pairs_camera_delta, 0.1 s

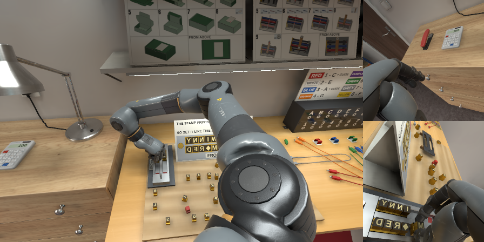R -106 158 705, 0 79 62, 95 18 -24, 0, tips 16 35 123, 24 58 125, 6 45 63, -13 42 57. L -534 200 254, 0 79 61, 78 38 -50, 96, tips 17 13 122, 29 -106 123, 6 -107 125, -18 -107 121. Base. Head -51 38. Camera 1496, 0 -79 -61

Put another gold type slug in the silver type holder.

R: position x=+0 y=+0 z=+2 rotation rx=+0.0 ry=+0.9 rz=+1.3 thumb thumb_x=+3 thumb_y=+12 thumb_z=-4 index index_x=-1 index_y=-12 index_z=-5 middle middle_x=+0 middle_y=+0 middle_z=+0 ring ring_x=+0 ring_y=+0 ring_z=+0 | L: position x=+0 y=+0 z=+0 | head pan=+0.2 tilt=+0.0
